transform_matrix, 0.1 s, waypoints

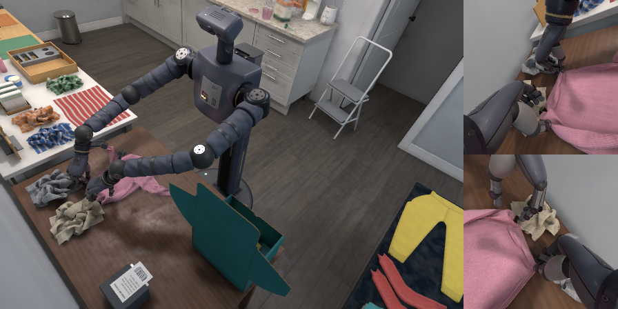R 689 -177 19, -3 5 -100, 85 52 0, 0, tips 16 39 125, 22 51 126, 4 47 125, -13 47 121, -28 49 109. L 676 -42 56, -4 -4 -100, -71 71 0, 42, tips 15 -18 124, 21 -75 125, 4 -76 125, -12 -76 122, -27 -77 109. Base. Camera 877 757 1057, -56 -43 -71, -69 72 11
right matrix: -0.522 0.853 -0.030 0.689 0.851 0.523 0.046 -0.177 0.055 -0.001 -0.998 0.019; gripper: 0.000; thumb: 0.016 0.039 0.125; index: 0.022 0.051 0.126; middle: 0.004 0.047 0.125; ring: -0.013 0.047 0.121; little: -0.028 0.049 0.109
left matrix: -0.704 -0.709 -0.038 0.676 -0.708 0.705 -0.038 -0.042 0.054 0.000 -0.999 0.056; gripper: 0.042; thumb: 0.015 -0.018 0.124; index: 0.021 -0.075 0.125; middle: 0.004 -0.076 0.125; ring: -0.012 -0.076 0.122; little: -0.027 -0.077 0.109
base: 0.000 0.000 0.000

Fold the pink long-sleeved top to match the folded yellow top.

right matrix: -0.508 0.861 -0.029 0.689 0.859 0.509 0.048 -0.177 0.056 0.000 -0.998 0.019; thumb: 0.021 0.081 0.099; index: 0.018 0.024 0.112; middle: 0.005 0.036 0.118; ring: -0.013 0.048 0.122
left matrix: -0.684 -0.729 -0.038 0.675 -0.728 0.685 -0.037 -0.041 0.053 0.003 -0.999 0.065; index: 0.021 -0.076 0.126; ring: -0.012 -0.076 0.121; little: -0.027 -0.078 0.110
